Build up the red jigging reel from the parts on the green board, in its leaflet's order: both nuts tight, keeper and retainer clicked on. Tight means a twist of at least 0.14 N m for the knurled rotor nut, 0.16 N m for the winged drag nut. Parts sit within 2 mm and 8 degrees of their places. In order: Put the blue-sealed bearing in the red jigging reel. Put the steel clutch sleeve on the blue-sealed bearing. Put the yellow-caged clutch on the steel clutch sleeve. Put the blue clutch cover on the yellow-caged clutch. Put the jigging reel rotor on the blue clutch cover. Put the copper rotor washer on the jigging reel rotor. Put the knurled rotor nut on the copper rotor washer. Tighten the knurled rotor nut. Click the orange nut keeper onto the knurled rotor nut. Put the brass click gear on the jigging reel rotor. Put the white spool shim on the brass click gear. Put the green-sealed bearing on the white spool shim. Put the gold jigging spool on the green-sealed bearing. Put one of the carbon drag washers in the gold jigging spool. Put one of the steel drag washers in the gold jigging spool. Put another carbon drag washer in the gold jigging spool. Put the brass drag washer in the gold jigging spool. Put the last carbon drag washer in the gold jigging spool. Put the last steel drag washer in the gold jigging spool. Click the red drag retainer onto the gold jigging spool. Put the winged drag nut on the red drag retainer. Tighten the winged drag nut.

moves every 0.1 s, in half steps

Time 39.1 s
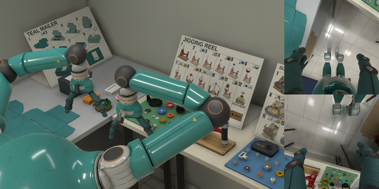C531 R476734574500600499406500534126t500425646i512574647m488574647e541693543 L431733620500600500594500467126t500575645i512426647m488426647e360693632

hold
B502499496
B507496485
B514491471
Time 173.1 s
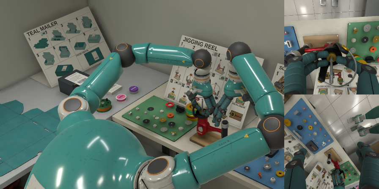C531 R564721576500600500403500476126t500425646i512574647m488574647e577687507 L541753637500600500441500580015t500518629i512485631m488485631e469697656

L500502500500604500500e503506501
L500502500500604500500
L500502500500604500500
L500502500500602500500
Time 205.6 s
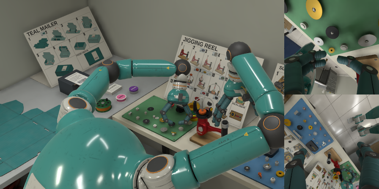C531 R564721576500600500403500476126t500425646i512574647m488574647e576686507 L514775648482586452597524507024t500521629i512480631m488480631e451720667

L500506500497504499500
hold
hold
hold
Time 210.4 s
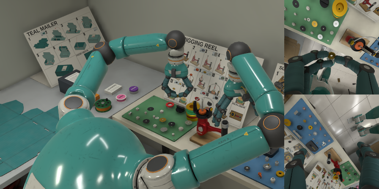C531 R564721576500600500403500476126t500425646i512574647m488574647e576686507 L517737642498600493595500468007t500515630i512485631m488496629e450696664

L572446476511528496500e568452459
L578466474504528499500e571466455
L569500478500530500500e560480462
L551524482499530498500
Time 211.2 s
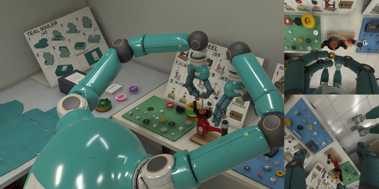C531 R564721577500600500403500476126t500425646i512574647m488574647e576686507 L538735636500600500572500431007t500515630i512485631m488496629e468691655

hold
L500500500499500498500
hold
hold
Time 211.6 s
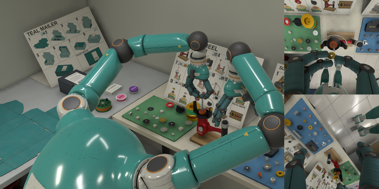C531 R564721576500600500403500476126t500425646i512574647m488574647e576686507 L538735636500600500572500431007t500515630i512485631m488496629e467691655

hold
L511508500
L518516502
L513516501
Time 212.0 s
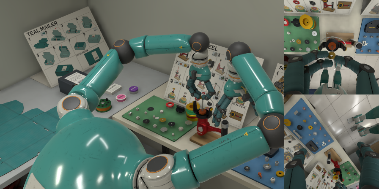C531 R564721576500600500403500476126t500425646i512574647m488574647e576686507 L539736636500600500572500431007t500515630i512485631m488496629e469692655

L505514502
L500518500
L500524500
L500528500
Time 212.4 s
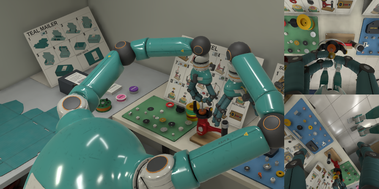C531 R564721576500600500403500476126t500425646i512574647m488574647e576686507 L540740636500600500572500431007t500515630i512485631m488496629e469694655

L500528500
L500516500
L500506500
hold
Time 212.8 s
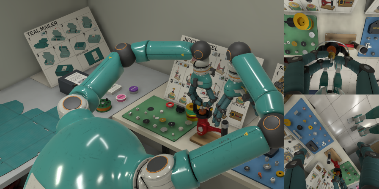C531 R564721576500600500403500476126t500425646i512574647m488574647e576686507 L540744636500600500572500431007t500515630i512485631m488496629e469696656

L500500500
Lt500497498i500505497
Lt500499499i500502499
Lt500501500i500499500m500499500
Lt500502500i500498500m500498500
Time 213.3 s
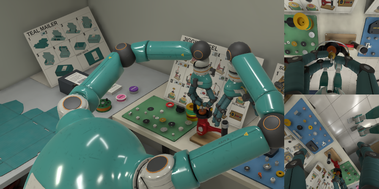C531 R564721576500600500403500476126t500425646i512574647m488574647e576686507 L540744636500600500572500431007t500515630i512485631m488496629e469696656

Lt500504500i500496500m500496500
Lt500507500i500493500m500486501
Lt500504499i500496499m500486501
Lm500489501
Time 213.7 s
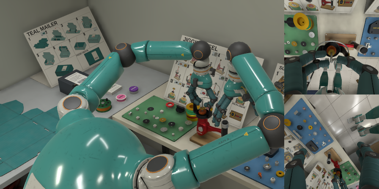C531 R564721576500600500403500476126t500425646i512574647m488574647e576686507 L540744636500600500572500431021t500521630i512480631m488486629e469696656

hold
Lm500498501
Li500501500
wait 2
L500482500t500508501i500492500m500491500
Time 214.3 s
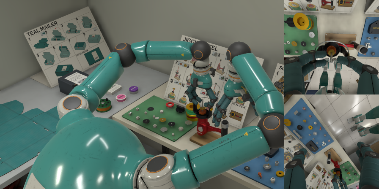C531 R564721576500600500403500476126t500425646i512574647m488574647e576686507 L540744636500600500572500431024t500521629i512480631m488480631e469696656

L500460500t500514504i500483507m500483507
L495438504t500517511i500480515m500480515
L486428514t500523514i500478513m500478513
L464450535t500526511i500479508m500479508
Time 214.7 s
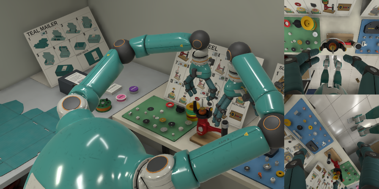C531 R564721576500600500403500476126t500425646i512574647m488574647e576686507 L539732637501600500572500431066t500541640i512458644m488458644e468691655

L440482555t500520506i500483503m500483503
L428508564i500488501m500489501
L426522565t500504500i500494500e422508537
L429528566499500503500e420508531
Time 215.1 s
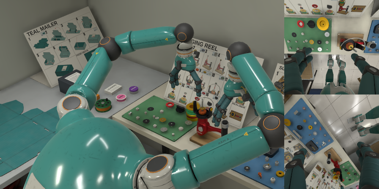C531 R564721577500600500403500476126t500425646i512574647m488574647e576686507 L524732650501600500572500431103t500561646i512441647m488441647e453691662

L429528566
L428528564501500504500
L428530564504500505500
L429528566507500506500m500499500
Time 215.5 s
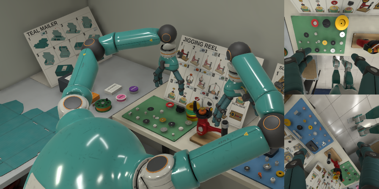C531 R564721577500600500403500476126t500425646i512574647m488574647e576686507 L510738662499600501572501431103t500561646i512440647m488441647e436694667

L428530564507500506500
L432534563507500508500
L435542559507500508500
L443556552507500508500
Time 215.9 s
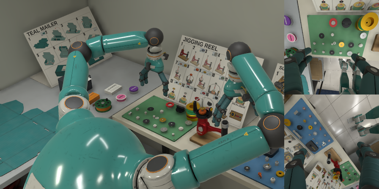C531 R564721576500600500403500476126t500425646i512574647m488574647e576686507 L495745677494600506572508431104t500561646i512440647m488440647e423697668

L452570542507500508500
L467576530507500508500e479516502
L481574518507500508500e494514502
L492560507507500506500e505510502
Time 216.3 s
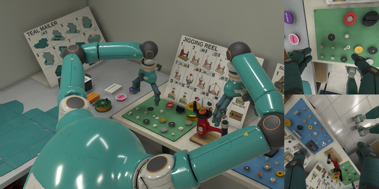C531 R564721576500600500403500476126t500425646i512574647m488574647e576686507 L485762685487599511571517432104t500561646i512440647m488440647e419701669

L496542501e503514503
L500520500503500501500e501510502
L500506500e504500500
hold
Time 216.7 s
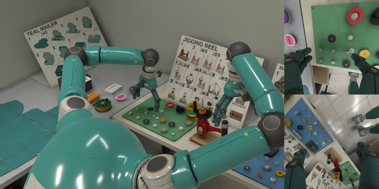C531 R564721576500600500403500476126t500425646i512574647m488574647e576686507 L484768686485598514571520432104t500561646i512440647m488440647e419703669

hold
hold
hold
hold
L502512499
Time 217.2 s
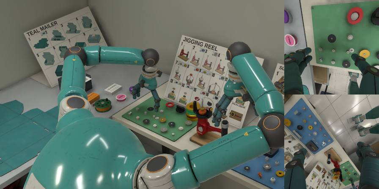C531 R564721576500600500403500476126t500425646i512574647m488574647e576686507 L484768686485598514571520432104t500561646i512440647m488440647e419702669

L502526499
L500532500
L500532500
L500524500
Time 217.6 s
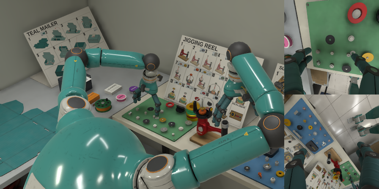C531 R564721576500600500403500476126t500425646i512574647m488574647e576686507 L485773686485598514571520432104t500561646i512440647m488440647e420705670

L500516500
L500510500
L502508499
L511508500
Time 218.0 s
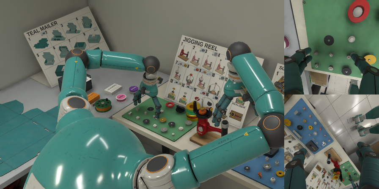C531 R564721576500600500403500476126t500425646i512574647m488574647e576686507 L485776686486598514571519432103t500561646i512440647m488440647e420705670

L519508499
L523506500
L523506500t500502500
L523504500
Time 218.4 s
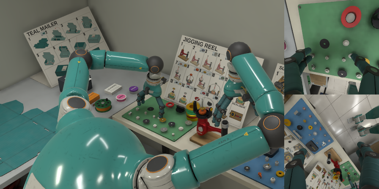C531 R564721576500600500403500476126t500425646i512574647m488574647e576686507 L489777685486598513571519432103t500560646i512440647m488440647e425707670

L525504499
L525504499
L525504499
L523504500
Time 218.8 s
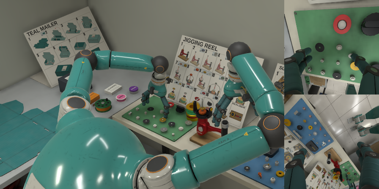C531 R564721576500600500403500476126t500425646i512574647m488574647e576686507 L494777685486598513571519432103t500560646i512440647m488440647e430708670

L523504500t500502500
L525504499
L525504499t500503500
L523504500
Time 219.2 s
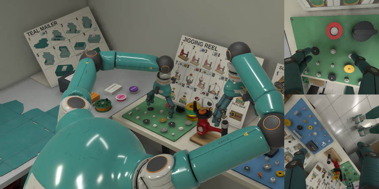C531 R564721576500600500403500476126t500425646i512574647m488574647e576686507 L500777685486598513571519432103t500561646i512440647m488440647e435709670

L522504500t500503499
L515504499
L506502500
L501486502
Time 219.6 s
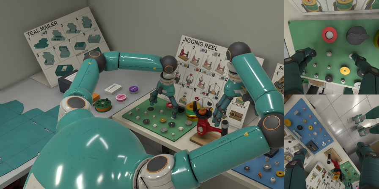C531 R564721576500600500403500476126t500425646i512574647m488574647e576686507 L503777685486598513571519432105t500562645i512440647m488440647e438709670

L501468502500500500500t500501500
L498460501493500492500t500499501
L496464501486500486500
L497478503483500483500
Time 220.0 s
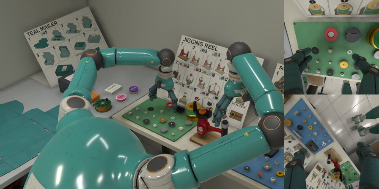C531 R564721576500600500403500476126t500425646i512574647m488574647e576686507 L503769685491599508572512431105t500562646i512440647m488440647e434707670

L499494503483498483500t500499500
L501500502489498489500
hold
hold
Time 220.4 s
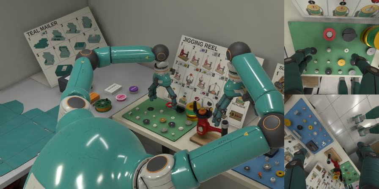C531 R564721576500600500403500476126t500425646i512574647m488574647e576686507 L503768685500600500573500431104t500561646i512440647m488440647e430707670

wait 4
L499502498
hold
hold
hold
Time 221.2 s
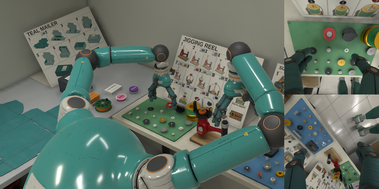C531 R564721576500600500403500476126t500425646i512574647m488574647e576686507 L503769685500600500573500431104t500561646i512440647m488440647e430707670

L503496497t500492500i500508500m500507500
L509494490t500488500i500512500m500511500
L516502481i500512500m500511500
L523512472t500493500i500512497m500511499
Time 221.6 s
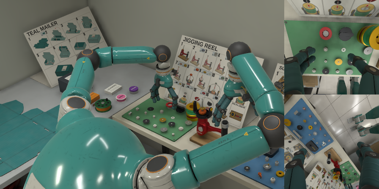C531 R564721576500600500403500476126t500425646i512574647m488574647e576686507 L505769682500600500573500431082t500550646i512452647m488451647e431707670

L528520468t500496500i500512492m500511494e521504498
L530524467499500498500t500495500i500513486m500512489e527504498
L525526471t500493496i500512488m500512486
L517526478t500492492i500510492m500511490
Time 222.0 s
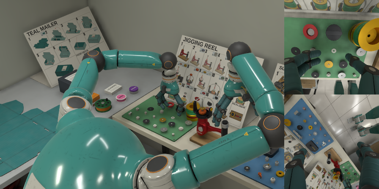C531 R564721576500600500403500476126t500425646i512574647m488574647e576686507 L511773676500600500573500431061t500545645i512468634m488466636e437708670

L510524487t500491489i500510497m500510495
L505520496500498500500t500489488i500506499m500509498
Lt500490491i500506499
L500504500t500493495i500505499m500506499
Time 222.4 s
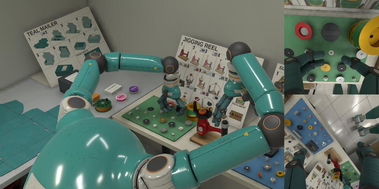C531 R564721576500600500403500476126t500425646i512574647m488574647e576686507 L512778674500600500573500432037t500531631i512477631m488477631e438710670

Lt500495499
Lt500495500i500502500m500502500
Lt500494500
Lm500501500
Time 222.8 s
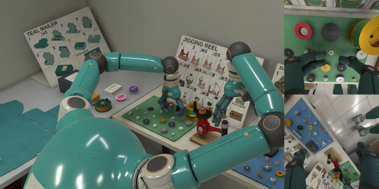C531 R564721576500600500403500476126t500425646i512574647m488574647e576686507 L512778674500600500573500432027t500524629i512480630m488480631e438710670

Lt500496499i500502499m500502499
Lt500500499i500501500m500501500
Lt500499500i500499500m500499500
Li500499501
L500502500
L500514500
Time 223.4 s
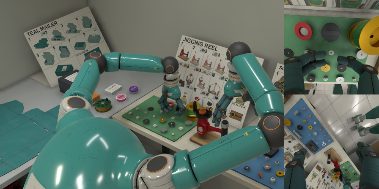C531 R564721576500600500403500476126t500425646i512574647m488574647e576686507 L512778674500600500573500432024t500521629i512480631m488480630e438710670

L501528502
L501530502
L500524500
L500512500
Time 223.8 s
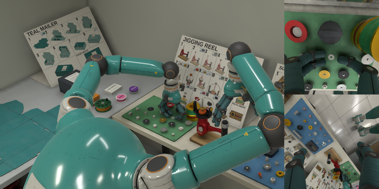C531 R564721576500600500403500476126t500425646i512574647m488574647e576686507 L512784674500600500573500432024t500521629i512480631m488480630e439713670

hold
hold
Lt500495500i500505500m500505500
hold
Li500505500m500505500
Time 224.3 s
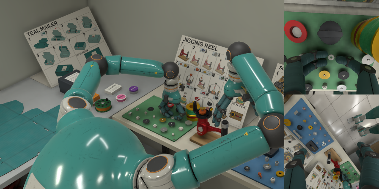C531 R564721576500600500403500476126t500425646i512574647m488574647e576686507 L512784674500600500573500432016t500517629i512484631m488484630e439713670

Lt500497500i500505500m500505500
Li500505500m500505500
Lt500497500i500505500m500505500
Lt500497500i500505500m500505500
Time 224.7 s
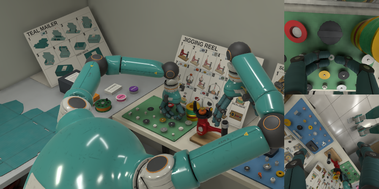C531 R564721576500600500403500476126t500425646i512574647m488574647e576686507 L512784674500600500573500432008t500514629i512490631m488489630e439713670

Lt500496500i500505500m500505500
Lt500499500i500505500m500502500
L500502500i500501499m500501499
Lt500497498i500502498m500502498
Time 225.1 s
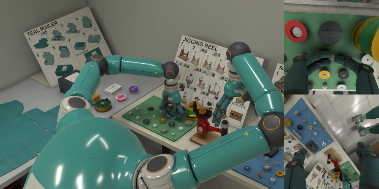C531 R564721576500600500403500476126t500425646i512574647m488574647e576686507 L512784674500600500573500432006t500514630i512492631m488490631e439713670

Lt500496497m500503498
Li500503499
Lt500496498
hold
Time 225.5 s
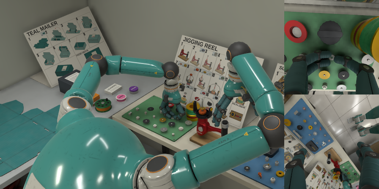C531 R564721576500600500403500476126t500425646i512574647m488574647e576686507 L512784674500600500573500432006t500514630i512492631m488490631e439713670

hold
L500492500
L500482500
L500466500
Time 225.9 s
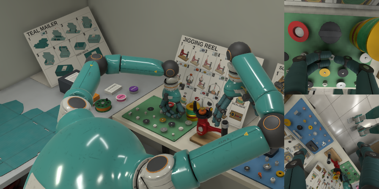C531 R564721576500600500403500476126t500425646i512574647m488574647e576686507 L512781674500600500573500432006t500514630i512492631m488490631e439712670

L502450499
L504430494
L510412487
L515404479
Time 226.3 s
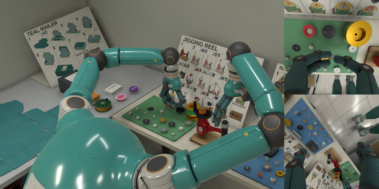C531 R564721576500600500403500476126t500425646i512574647m488574647e576686507 L514764673501600500573500432005t500514630i512492631m488490631e439707669

L522402468e525456488
L530408456501500502500
L537416447
L545428438
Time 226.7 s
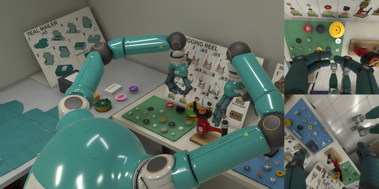C531 R564721576500600500403500476126t500425646i512574647m488574647e576686507 L521745662500600500573500432005t500514630i512492631m488490631e446698666

L548438430
L551450422
L554460419500498500500
L555470421
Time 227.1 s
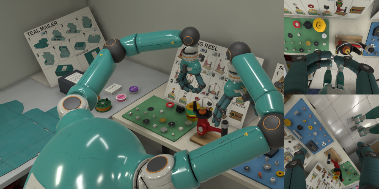C531 R564721576500600500403500476126t500425646i512574647m488574647e576686507 L533734645500600500574500433005t500514630i512492631m488490631e460693660

L548482430
L534502450e537490475
L518518474
L507516491
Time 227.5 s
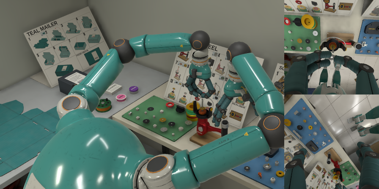C531 R564721576500600500403500476126t500425646i512574647m488574647e576686507 L539735636500600500574500433005t500514630i512492631m488490631e469691654

hold
hold
hold
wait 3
L505508502
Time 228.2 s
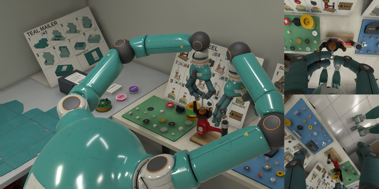C531 R564721576500600500403500476126t500425646i512574647m488574647e576686507 L539735636500600500574500433005t500514630i512492631m488490631e469692654

L508516505
L508518503
L503514503
L500516500
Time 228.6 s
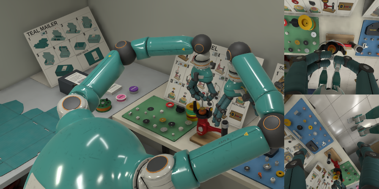C531 R564721576500600500403500476126t500425646i512574647m488574647e576686507 L541739637500600500574500433005t500514630i512492631m488490631e470693654

L500522500
L500524500
L500524500i500502498m500503499
L498516501
